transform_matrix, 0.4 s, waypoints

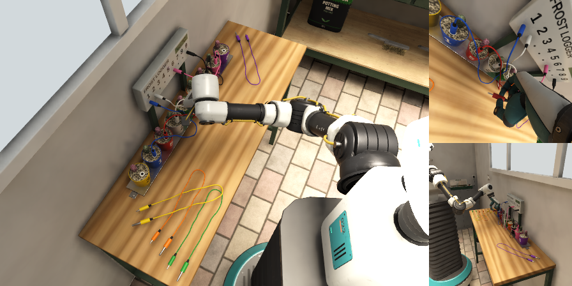R 373 -477 141, -39 -8 -92, 80 -53 -29, 0, tips 18 36 106, 19 56 108, 6 45 62, -10 43 55, -22 42 51. Base. Camera 293 168 1064, 4 -50 -86, -100 -6 -1
matrix: 0.464 0.797 -0.387 0.373 0.845 -0.530 -0.079 -0.477 -0.268 -0.290 -0.919 0.141; gripper: 0.000; thumb: 0.018 0.036 0.106; index: 0.019 0.056 0.108; middle: 0.006 0.045 0.062; ring: -0.010 0.043 0.055; little: -0.022 0.042 0.051
base: 0.000 0.000 0.000

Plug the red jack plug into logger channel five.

matrix: 0.738 0.607 -0.294 0.378 0.569 -0.795 -0.210 -0.499 -0.361 -0.013 -0.932 0.160; thumb: 0.020 0.055 0.094; index: 0.023 0.038 0.094
